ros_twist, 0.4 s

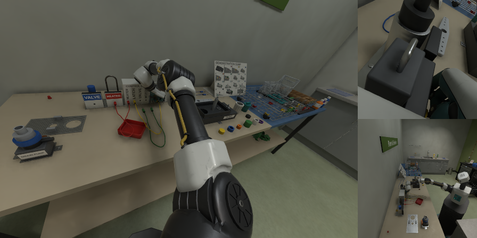R 462 -703 19, 13 -12 -98, -70 -72 -1, 1, tips 14 35 105, 19 57 107, 6 45 62, -10 43 56, -22 42 51. Base. Head -67 34. Camera 116 -83 448, 21 -76 -61, -91 -39 17

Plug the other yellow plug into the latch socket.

twist: {linear: {x: -0.019, y: 0.015, z: -0.005}, angular: {x: 0.00, y: 0.00, z: 0.00}}
gripper: {position: 0.000}
thumb: {thumb_x: 0.000, thumb_y: 0.003, thumb_z: -0.003}
index: {index_x: 0.002, index_y: -0.001, index_z: -0.003}
middle: {middle_x: 0.000, middle_y: 0.000, middle_z: 0.000}
ring: {ring_x: 0.000, ring_y: 0.000, ring_z: 0.000}
little: {little_x: 0.000, little_y: 0.000, little_z: 0.000}
cmd_vel: {linear: {x: 0.001, y: -0.001}, angular: {z: 0.001}}
head: {pan: 0.00, tilt: 0.00}
